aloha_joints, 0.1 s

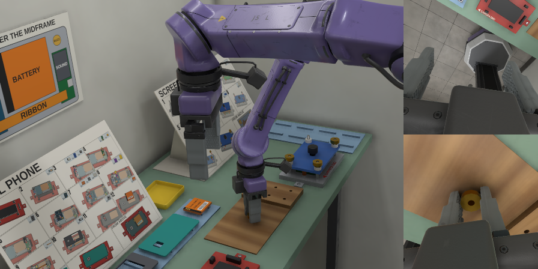R joints 116 -13 9 88 2 -31 3, 504 -114 18, 0 0 -100, 44 -90 0, 27. L joints 152 36 33 89 -13 -101 57, 518 277 394, 0 0 -100, 0 -100 0, 94. Torso joints 797. Base. Camera 328 1031 803, 22 -88 -43, -97 -21 -7
[2.651, 0.629, 0.576, 1.557, -0.222, -1.768, 0.998, 1.00, 2.029, -0.234, 0.161, 1.541, 0.040, -0.549, 0.049, 0.29, 0.797, 0.000, 0.000, 0.000]

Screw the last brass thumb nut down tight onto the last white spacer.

[2.651, 0.630, 0.576, 1.557, -0.223, -1.768, 0.998, 1.00, 2.061, -0.229, 0.169, 1.562, 0.045, -0.562, 0.052, 0.00, 0.797, 0.000, 0.000, 0.000]
